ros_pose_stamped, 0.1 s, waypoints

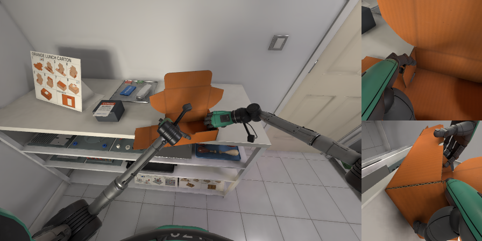R 568 -123 926, 52 25 -82, -25 96 14, 8, tips 13 35 124, 21 57 125, 4 58 124, -12 58 122, -27 60 109. L 505 44 958, 39 -41 -83, -68 -73 4, 96, tips 16 33 110, 21 -124 113, 4 -129 111, -12 -124 110, -29 -120 90. Base. Head 3 43. Camera 91 5 1427, 71 4 -70, 6 -100 0
right_pose: {position: {x: 0.5680, y: -0.1233, z: 0.9262}, orientation: {x: -0.102, y: 0.948, z: 0.104, w: 0.285}}
right_gripper: {position: 0.0079}
right_thumb: {thumb_x: 0.0132, thumb_y: 0.0347, thumb_z: 0.1238}
right_index: {index_x: 0.0210, index_y: 0.0572, index_z: 0.1247}
right_middle: {middle_x: 0.0041, middle_y: 0.0580, middle_z: 0.1244}
right_ring: {ring_x: -0.0123, ring_y: 0.0583, ring_z: 0.1217}
right_little: {little_x: -0.0275, little_y: 0.0602, little_z: 0.1089}
left_pose: {position: {x: 0.5054, y: 0.0440, z: 0.9582}, orientation: {x: 0.893, y: -0.342, z: 0.264, w: 0.126}}
left_gripper: {position: 0.0960}
left_thumb: {thumb_x: 0.0156, thumb_y: 0.0326, thumb_z: 0.1104}
left_index: {index_x: 0.0213, index_y: -0.1237, index_z: 0.1131}
left_middle: {middle_x: 0.0044, middle_y: -0.1287, middle_z: 0.1114}
left_ring: {ring_x: -0.0120, ring_y: -0.1240, ring_z: 0.1101}
left_little: {little_x: -0.0292, little_y: -0.1196, little_z: 0.0899}
base: {forward: 0.0000, left: 0.0000, turn_left: 0.000}
head: {pan: 0.058, tilt: 0.752}

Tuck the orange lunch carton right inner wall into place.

right_pose: {position: {x: 0.5682, y: -0.1232, z: 0.9284}, orientation: {x: -0.125, y: 0.943, z: 0.131, w: 0.278}}
right_gripper: {position: 0.0000}
right_thumb: {thumb_x: 0.0161, thumb_y: 0.0426, thumb_z: 0.1212}
right_index: {index_x: 0.0210, index_y: 0.0569, index_z: 0.1245}
right_middle: {middle_x: 0.0041, middle_y: 0.0577, middle_z: 0.1243}
right_ring: {ring_x: -0.0119, ring_y: 0.0581, ring_z: 0.1216}
right_little: {little_x: -0.0267, little_y: 0.0595, little_z: 0.1090}
left_pose: {position: {x: 0.5053, y: 0.0423, z: 0.9531}, orientation: {x: 0.895, y: -0.336, z: 0.257, w: 0.142}}
left_thumb: {thumb_x: 0.0169, thumb_y: 0.0315, thumb_z: 0.1114}
left_index: {index_x: 0.0093, index_y: -0.1371, index_z: 0.1001}
left_middle: {middle_x: 0.0113, middle_y: -0.0924, middle_z: 0.1197}
left_ring: {ring_x: -0.0120, ring_y: -0.1236, ring_z: 0.1107}
left_little: {little_x: -0.0292, little_y: -0.1197, little_z: 0.0897}
base: {forward: 0.0000, left: 0.0002, turn_left: 0.001}
head: {pan: 0.048, tilt: 0.746}
